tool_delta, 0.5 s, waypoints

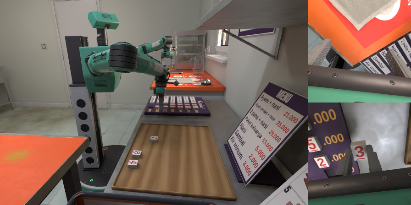R 38 348 975, 0 100 0, -14 0 -99, 27. L 109 170 1490, 0 100 0, 58 0 -81, 110. Base. Camera 424, -1 32 95, 100 2 0

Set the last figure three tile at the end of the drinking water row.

R427407510501500496473 L500500501 B500500500
